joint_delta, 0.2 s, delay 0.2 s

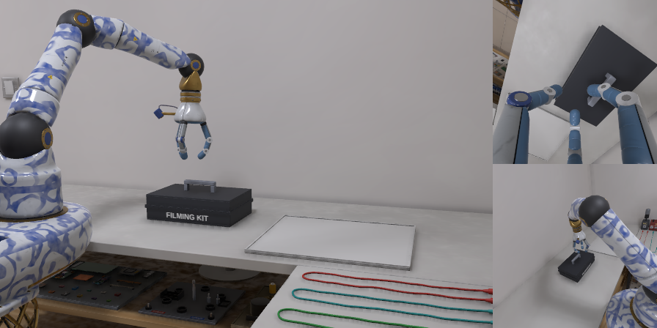R joints -11 37 -50 89 26 72 -42, 499 -187 202, -8 1 -100, 100 -2 -8, 46, tips 0 -31 146, 27 15 146, -27 15 146. Torso joints 527. Base. Camera -861 -835 401, 93 33 -15, 33 -94 -1

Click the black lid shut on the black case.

done
